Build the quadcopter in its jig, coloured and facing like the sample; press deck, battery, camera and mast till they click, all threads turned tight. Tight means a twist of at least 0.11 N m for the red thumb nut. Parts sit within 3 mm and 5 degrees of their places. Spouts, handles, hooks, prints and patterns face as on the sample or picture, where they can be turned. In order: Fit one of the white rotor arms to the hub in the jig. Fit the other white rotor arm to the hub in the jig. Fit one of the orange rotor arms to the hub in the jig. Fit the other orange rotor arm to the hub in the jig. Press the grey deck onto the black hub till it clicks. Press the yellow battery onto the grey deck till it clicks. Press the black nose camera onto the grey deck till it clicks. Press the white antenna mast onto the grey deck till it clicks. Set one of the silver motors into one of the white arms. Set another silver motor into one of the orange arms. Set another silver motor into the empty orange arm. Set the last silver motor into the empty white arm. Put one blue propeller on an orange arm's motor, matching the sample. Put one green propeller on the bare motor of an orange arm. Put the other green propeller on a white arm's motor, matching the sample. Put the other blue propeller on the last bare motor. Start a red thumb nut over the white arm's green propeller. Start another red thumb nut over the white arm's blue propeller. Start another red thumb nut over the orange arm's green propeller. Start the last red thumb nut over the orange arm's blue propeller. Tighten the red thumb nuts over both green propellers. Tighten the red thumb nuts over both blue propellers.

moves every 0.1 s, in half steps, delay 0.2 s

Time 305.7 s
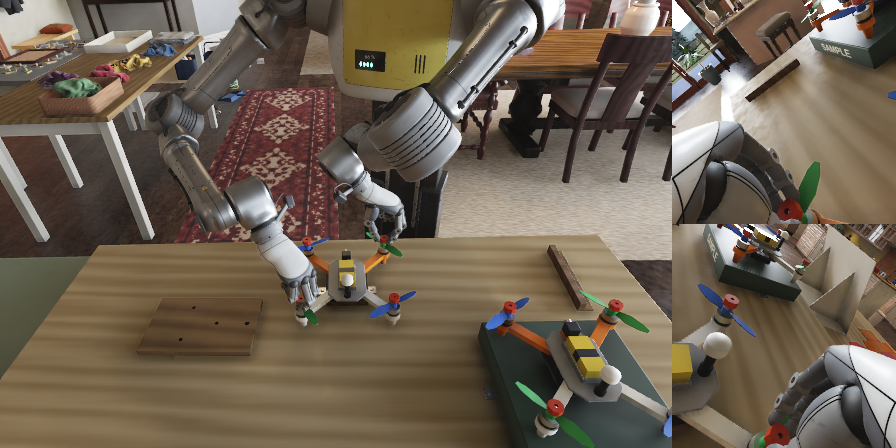C537 R475663396501600500569500428014t516535634i525565635m506564635r489547560e401596476 L522663446500600500400500503014t516465634i526435635m506435635r489453560e524567384

R506500501t499508497i500496498m500496498 Lt498488496
R506500501t499507498 Lt498488496
Rt499508498 L504500502t498488496
Rt499512497i499495499m500494498 Lt498488496
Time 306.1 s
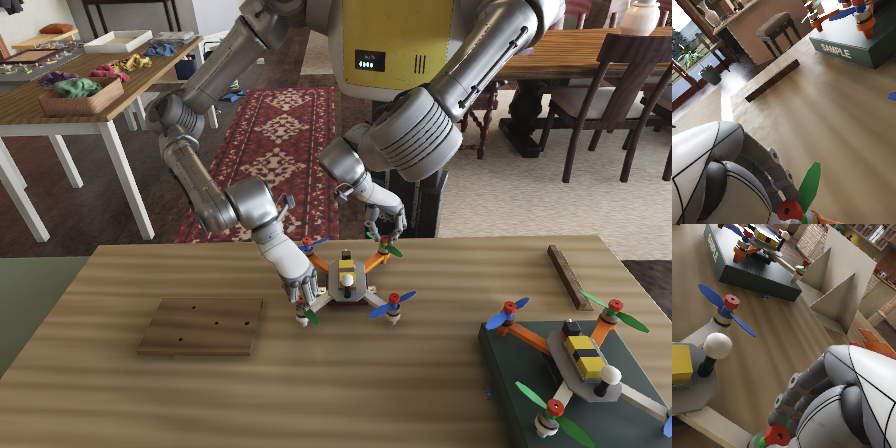C537 R475663396500600500569500428014t516534634i526565635m506564635r489547560e401596476 L523663446500600500400500503014t516465634i526435635m506435635r489453560e525567383

Rt500515495i498494498m500493497 Lt498488496
R504498502t500511497i499495499m500495498 L503498500t498491498i499504499m500504498
Rt500503499i500499499m500499499e507508503 Lt500497500i500501500m500501500
Rt500499500i501500500m500501500e509514506 L503498500500498500500t500501500i500499500m500499500
Rt500498500i500501500
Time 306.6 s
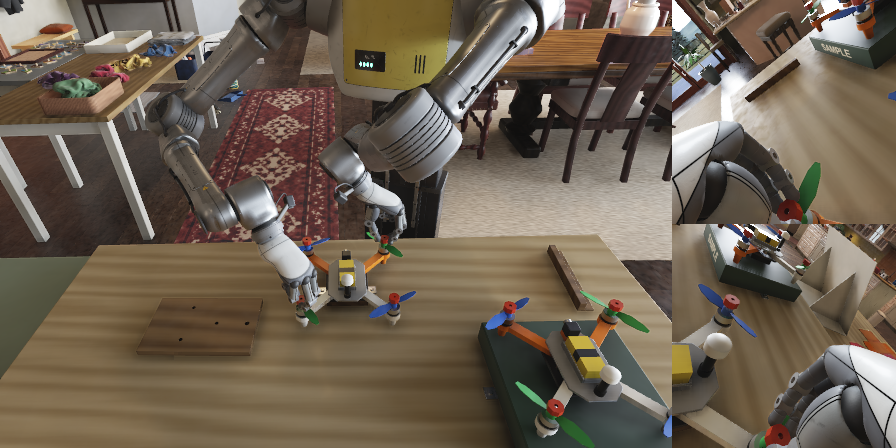C537 R475663396500600500569500428014t516535634i526565635m506564635r489547560e401597476 L523663446500600500400500503014t516465634i525435635m506435635r489453560e525567383

R504498502500498500500i500501500m500501500 Li500499500m500499500
Rt500499500i500501500m500501500 Lt500501500i500499500m500499500
R501498502501496502500t499497500i500503500m500504500 L503500500500496500500t500503500i500496500m500497500
R501498502500480500500t499494500i500506500m500509500r500498503 L503500500500478500500t499506500i500493500m500492500r500502503
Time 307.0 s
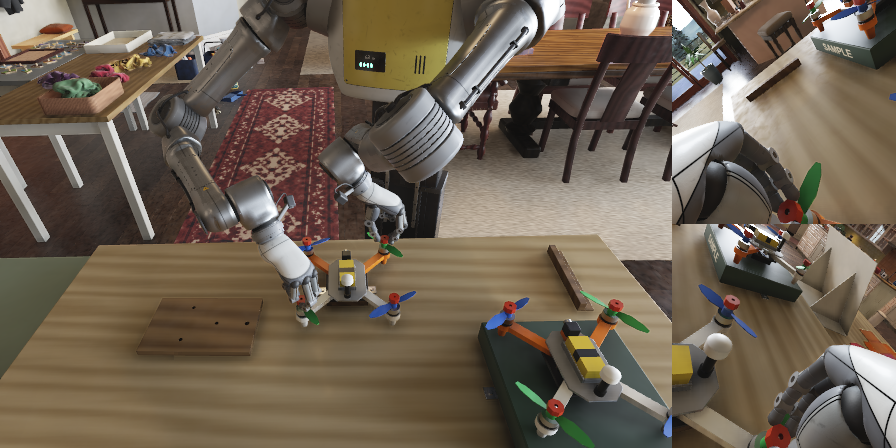C537 R475663396500600500570500428018t516532634i526566635m506566635r489547560e402598477 L523663446500600500400500502018t516467634i526433635m506433635r489453560e525567383

R504498502500458500500t499495500i500506500m500510500r500497507 L503498500498458501500m500493500r500503507
R503498500500434500500t500498500m500505500r500497507 L502498499498434501500m500496500r500503507
R500498500500414500500i500502500r500499506 L502500499501412502500r500501506
R502498499500402500500r500500504 L504500499501400502500r500500504
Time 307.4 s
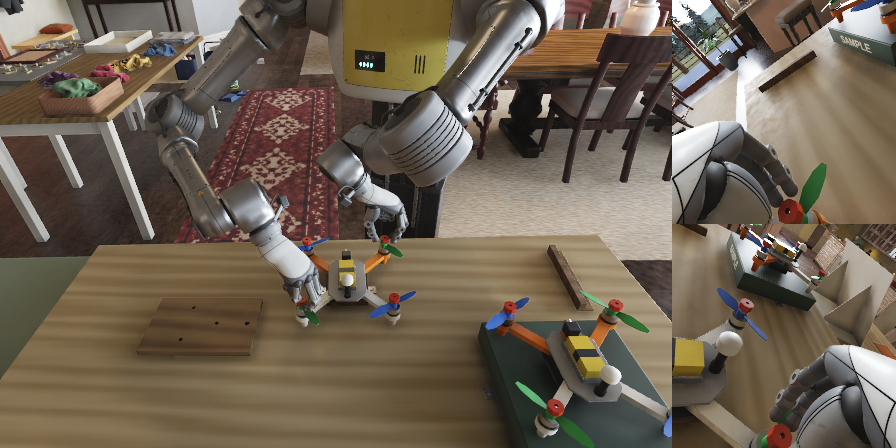C537 R475663397500600500584500445031t515527634i526572635m506575635r489544565e401594471 L523663446500600499402500480030t515472634i526427635m506426635r489456565e533569378

R503498500502396499500r500500503 L504500499501392502500r500500503
R503498500502392499500 L504498502501390502500
R504496502501392502500 L506498501501390502500
R504496502501392502500 L504500502501390502500
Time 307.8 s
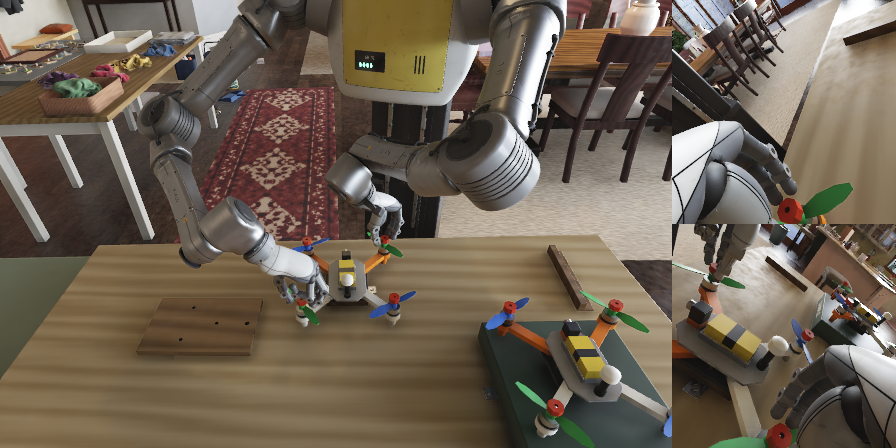C537 R475663397501600500599499516031t515528634i526573635m506575635r489543570e407591455 L523663445500600499443499418031t515473634i526426635m506426635r489456571e559574368

R503498500501392502500 L505500504501390502500e680568527
R503498500501390502500 L503498505501390502500
R504496502500392503500 L505498504500396503500
R501496502500392503500 L504500502500414503500
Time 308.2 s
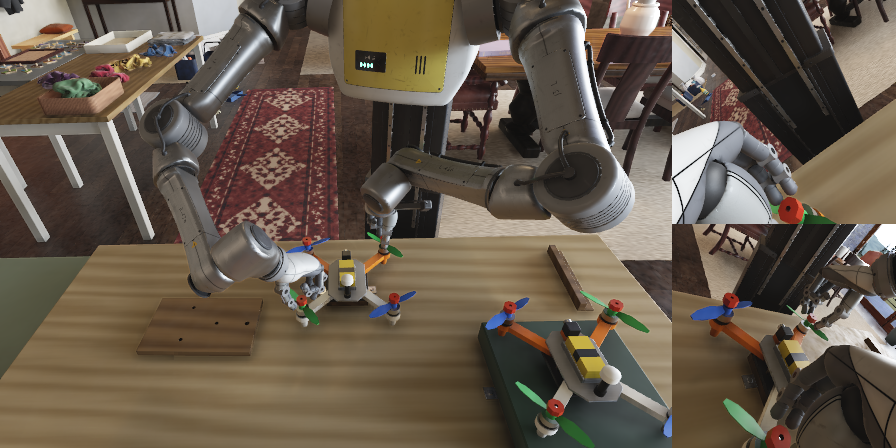C537 R475663396502600500557499582031t515528634i526574635m506575635r489543571e418586435 L523663445501600500521500402031t515473634i526426635m506426635r489457571e595588373

R500498503501392504500e558472440 L502500503500436503500
R498500501501392504500 L500500503498464501500
R498500501500398503500
R497498500500414503500
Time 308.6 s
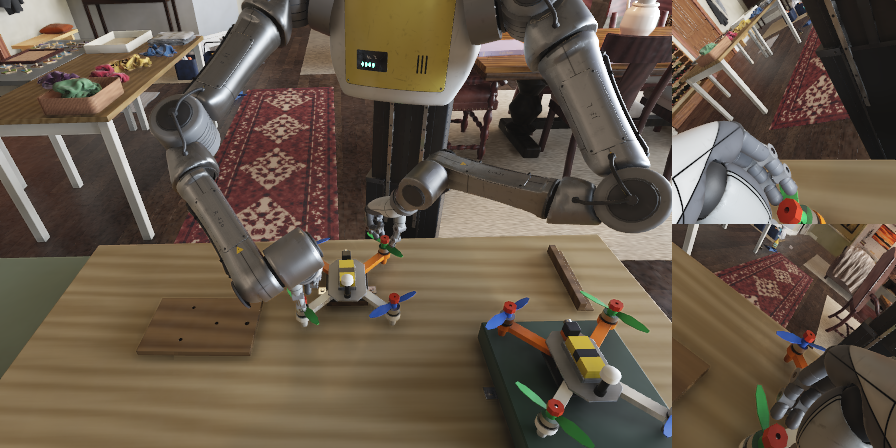C537 R476663397501600500480500598031t515528634i526574635m506575635r489543571e429579423 L524663446501600501570500429031t515473634i526426635m506426635r489457571e617600390

R498498501500436503500
R500498503501466502500
hold
hold
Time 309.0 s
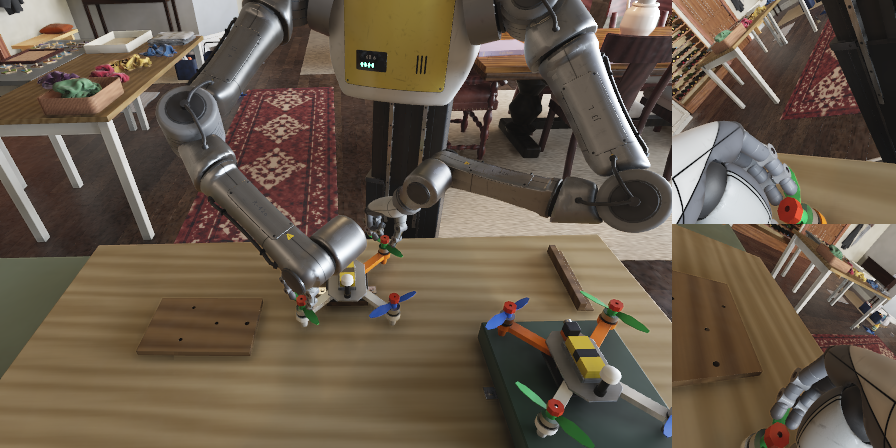C537 R476663396500600500430500572031t515528634i526574635m506575635r489543571e433574418 L523663445501600500572500430031t515473634i526426635m506426635r489457571e618601391

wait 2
R500498503
R498498504 L498498504
R497498502 L496498505
hold
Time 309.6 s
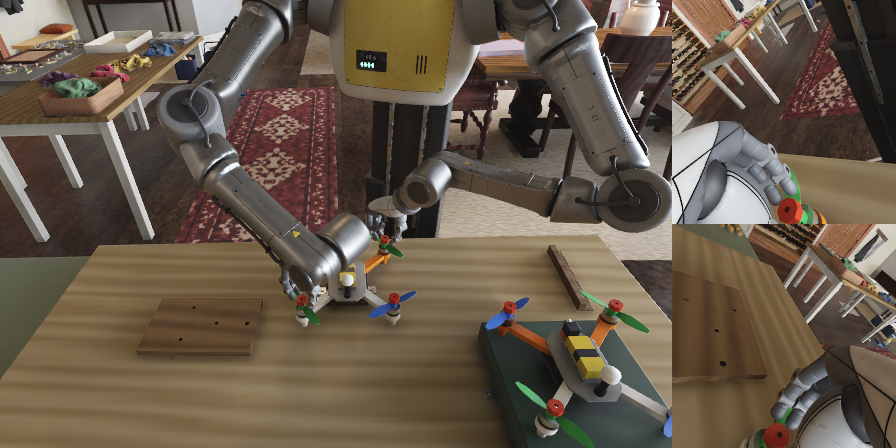C537 R476663396500600501430499571031t515528634i526574635m506575635r489543571e433574418 L523663445500600500572500430031t515473634i526426635m506426635r489457571e617601391

hold
R500498503500498500500t500499500i500501500 Lt500501500i500499500
R501498502500486500500t500502500i500497500m500497500 Lt500497500i500503500m500504500
R500498500498476501500t501506500i500496500m500493500 L501500502498502501500t501494500i500506500m500505500
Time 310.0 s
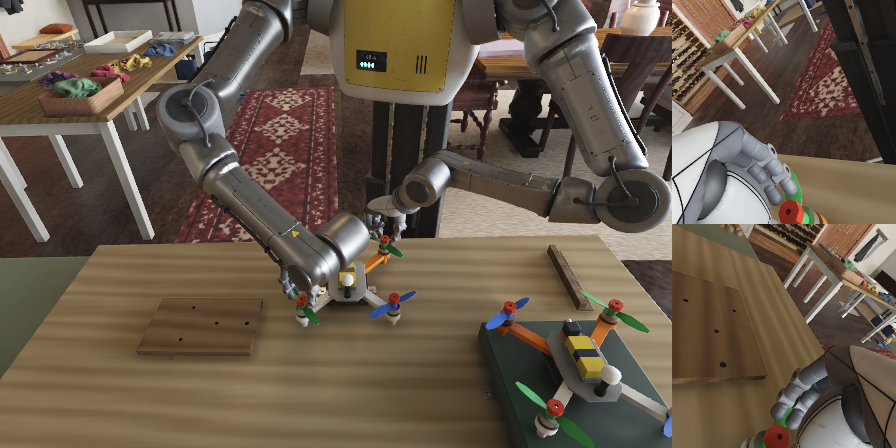C537 R475663396500600501429499571031t515528634i526574635m506575635r489543571e433574418 L523663446500600500572500430031t515473634i526426635m506426635r489457571e617601391

R500498500498484501500t501509500m500495500 Li500506500m500505500
Rt500503500i499496500m500495500 L500498503500502500500i500504500m500505500
Rt500502500i500496500m500496500 L500498503t500498500i500504500m500505500
Rt500502500 L500500503500504500500t500498500
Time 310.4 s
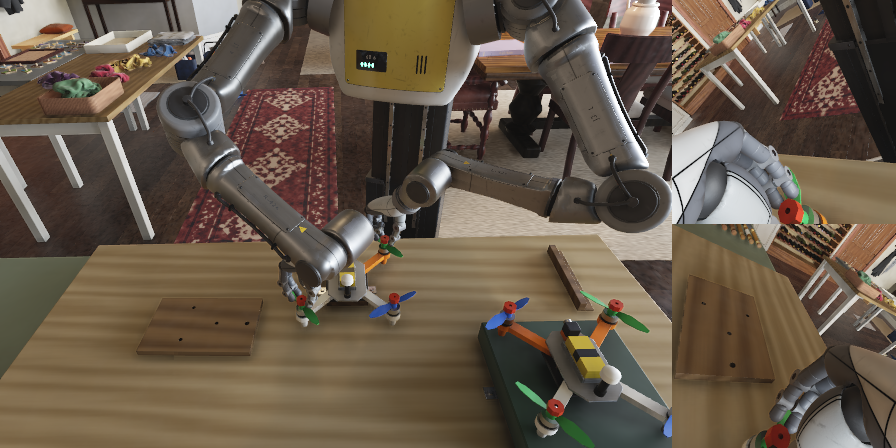C537 R475663396500600500422500563021t516533634i526570635m506569635r489543571e434573417 L523663446500600500571500430021t516468634i526431635m506430635r489457571e617601391

Rt500502500i499500500m500499500 L500500503500520500500t500497500
R500500503500506500500t500508498i499498499m500497498r500500498 L500500503500540500500t500494498i499502499m500503498
R498500501499532498500t501511496i499496498m500495497r500500497 L498500501500564500500t501486496i499506498m500506497r500500497e401438415
R497500502499560498500t501512496i499494498m500494497r500500497 L498500501500584500500t502480493i498509497m500509496
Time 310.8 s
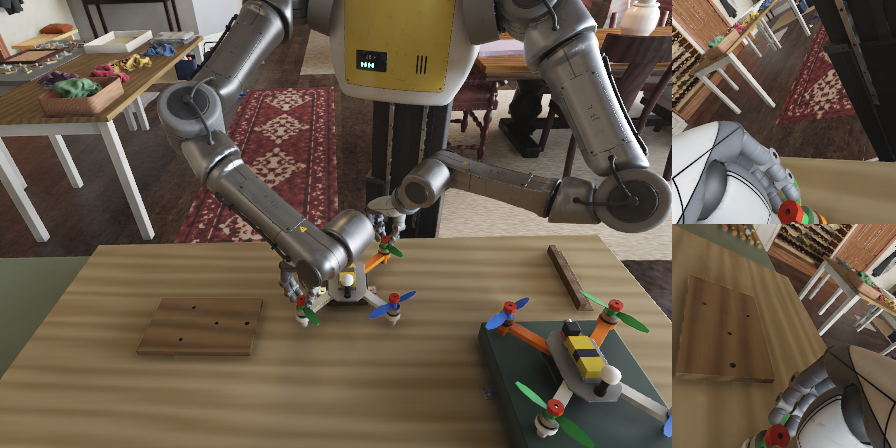C537 R475663396500600500422499563017t516534634i525567635m506567636r489543571e434573417 L523663446500600500563500422016t516467634i526434635m506434635r489457571e611597384

R495500503499574498500t500512496r500500497 L497498502499598498500t501482494r500500497
R496500505500572500500t500513496i499493498m500493497r500500497 L497498502499608498500t501482494i498510497m500510496r500500497e309406441
R498500504500544500500t501515495i499492498m500492497r500500497 L498498501500610497500t501482494r500500497
Rt501516495r500501497 L500498503499610496500t501482494r500500497
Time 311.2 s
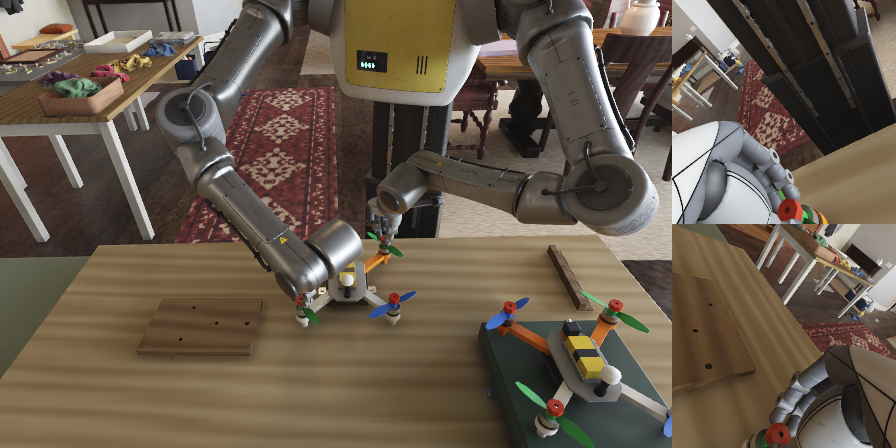C537 R475663396500600500457500590014t516536633i525567634m506566634r489543567e430578421 L523663445499600499504499400013t516464633i525434635m507435635r489457568e578579368

R502500503497502500500t501517495i499492498m500491497r500501497 L500498503499610498500t501482494m499509496r500499497
Rt501518494i499491497r500501497 L501498502499610498500t501482494r500499497
Rt501517494 L501500502499610498500t501482494i499509497r500499497
Rt501518494r500501498 L500500503499606498500t501483494m500508497r500499498
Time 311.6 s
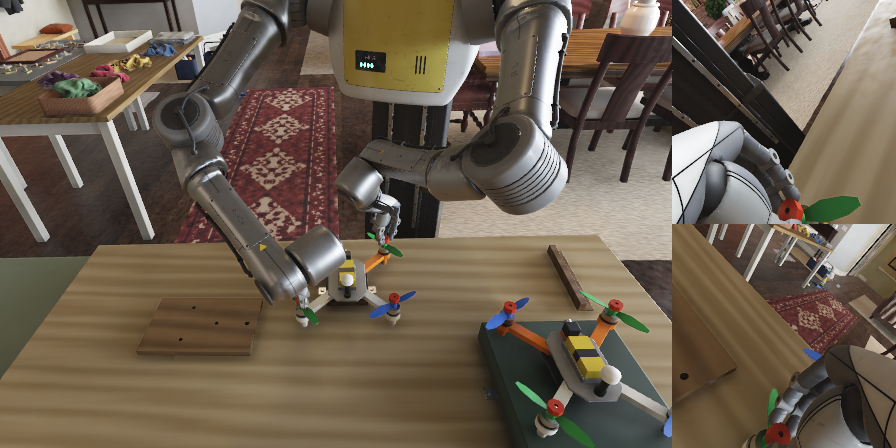C537 R475663396500600499469501595013t516536633i526566635m507565635r489544563e430579422 L523663446498600500430499429013t516464633i525435635m507436635r489456564e544569372

Rt501518494 L500498503499590498500t501483494r500499498
Rt501518494i498492498r500502499 L501500502497566500500t501483494r500499499e447500540
Rt501518494 L501500502497538500500t500484494i498508497r500499499
Rt501518494 Lt500487496i498507498m500507497
